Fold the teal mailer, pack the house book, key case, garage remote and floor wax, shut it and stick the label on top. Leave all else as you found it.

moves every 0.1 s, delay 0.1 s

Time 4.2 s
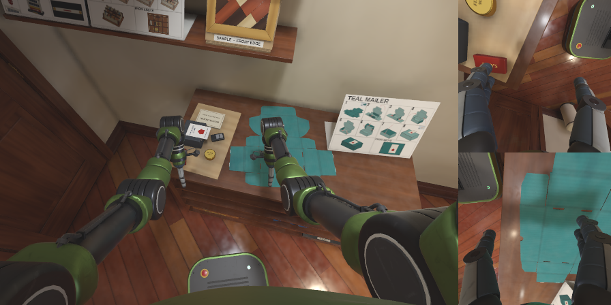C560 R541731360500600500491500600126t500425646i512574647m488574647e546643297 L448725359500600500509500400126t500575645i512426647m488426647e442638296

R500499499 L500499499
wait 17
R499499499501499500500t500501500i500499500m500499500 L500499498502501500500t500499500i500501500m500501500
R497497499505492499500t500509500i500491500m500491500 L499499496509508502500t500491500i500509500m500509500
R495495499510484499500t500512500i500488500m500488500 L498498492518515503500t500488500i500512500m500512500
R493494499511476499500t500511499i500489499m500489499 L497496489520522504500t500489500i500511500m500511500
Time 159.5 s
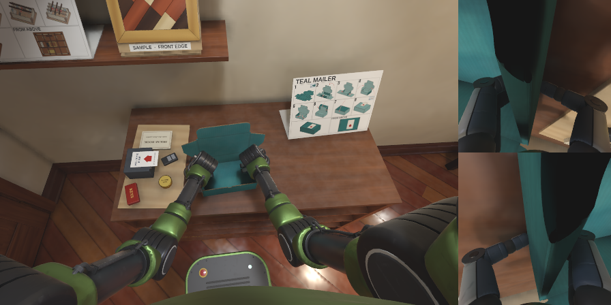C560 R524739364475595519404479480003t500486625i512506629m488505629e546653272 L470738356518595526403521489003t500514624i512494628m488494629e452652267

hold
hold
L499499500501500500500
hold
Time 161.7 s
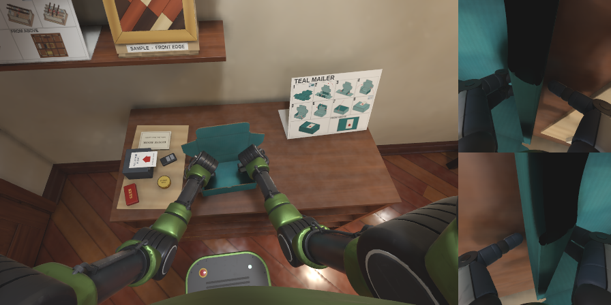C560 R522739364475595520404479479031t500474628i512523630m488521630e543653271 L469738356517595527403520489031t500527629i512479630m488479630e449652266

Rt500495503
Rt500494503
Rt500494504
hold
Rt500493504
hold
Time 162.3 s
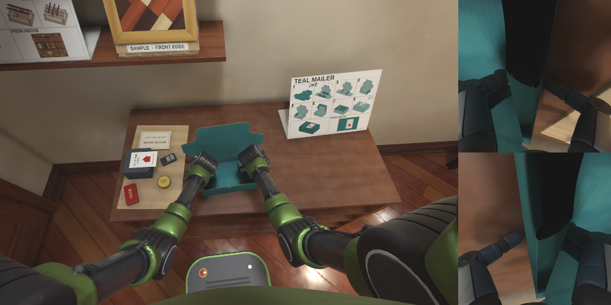C560 R522738364476595520404480479031t500474629i512522630m488522631e543653271 L469738356517595527403520489028t500523629i512478630m488479631e449652267

R501498499 L500494500
R501486499t500492503 L500482500
R502472499 L500469499
R502458499t500499500 L499457498
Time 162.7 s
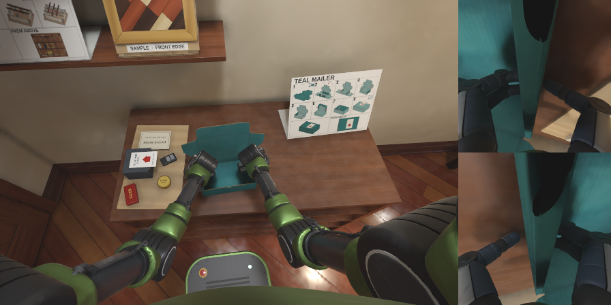C560 R522736363476595520404480480037t500468632i512522630m488522631e543653270 L469735356517595527403520489028t500523629i512478630m488479631e448652266

R504450498t500506498 L497450496
R508446497t500510498 L492446494
R514445496 L488445493
R519444496 L482445490
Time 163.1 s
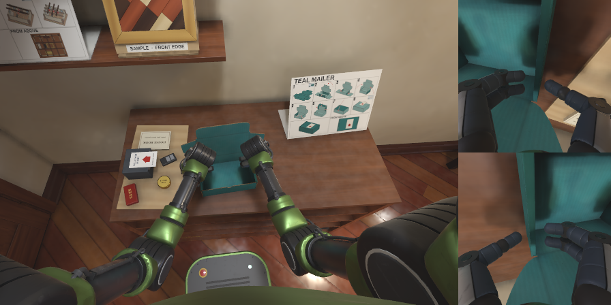C560 R523720363475595520404479479031t500474630i512522630m488522631e545654266 L467719355517595527403520489028t500523629i512478630m488479631e446653261

R521452495 L482452490
R514467497 L487468492
hold
R502495499 L498495498
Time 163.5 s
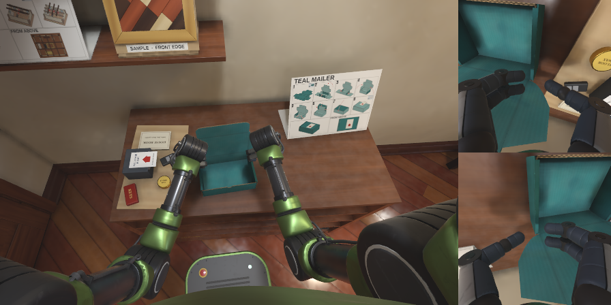C560 R529706362475595520404479479028t500477630i512522630m488522631e546655264 L462705352517595527403520489028t500523629i512478630m488479631e444654257

hold
hold
Lm500499500
Lt500507505i500493505m500493504
Lt500531513i500470513m500470512
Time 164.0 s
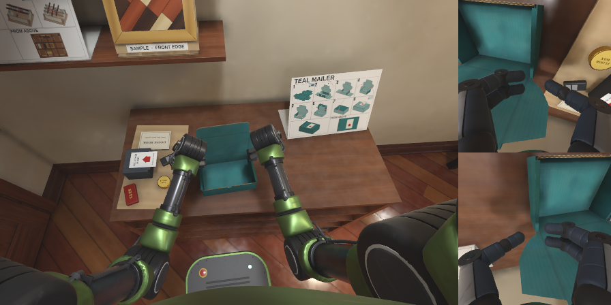C560 R529705362475595520404479479028t500477630i512522630m488522631e546655263 L462704352517595527403520489028t500523629i512478630m488478631e444654256

Lt500557509i500440508m500441508
Lt500565495i500431493m500431493
Lt500549485i500452487m500452487
Li500477488
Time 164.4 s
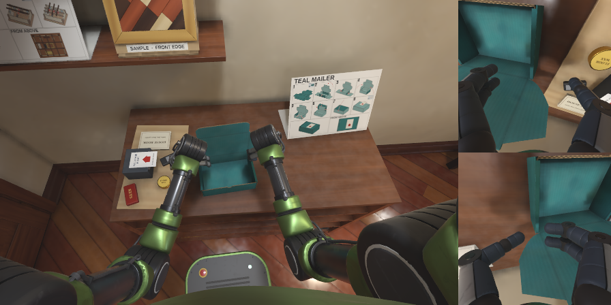C560 R529705362475595520404479479028t500477630i512522630m488522631e546655263 L462704352517595527403520489126t500576641i512423642m488423642e444654256

Lt500511492i500491493m500490493
Lt500504497
Li500497498
Rt500493505i500507505m500507505
